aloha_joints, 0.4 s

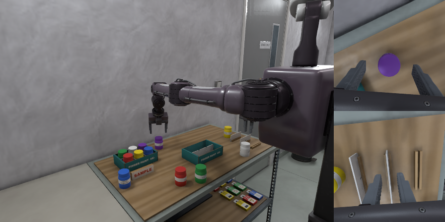R joints 113 60 -130 104 -69 7 38, 457 -333 91, -1 0 -100, -100 -6 1, 26. L joints 89 14 -95 33 -68 6 84, 728 170 124, 28 -14 -95, -45 -89 0, 80. Torso joints 803. Base. Camera -253 769 553, 80 -54 -26, -57 -82 -2
[1.550, 0.245, -1.667, 0.581, -1.179, 0.112, 1.468, 0.73, 1.979, 1.042, -2.263, 1.813, -1.203, 0.116, 0.666, 0.23, 0.803, 0.000, 0.000, 0.000]

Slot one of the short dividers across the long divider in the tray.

[1.552, 0.244, -1.667, 0.579, -1.181, 0.113, 1.467, 0.73, 1.941, 1.050, -2.247, 1.800, -1.184, 0.102, 0.643, 0.23, 0.802, 0.000, 0.000, 0.000]
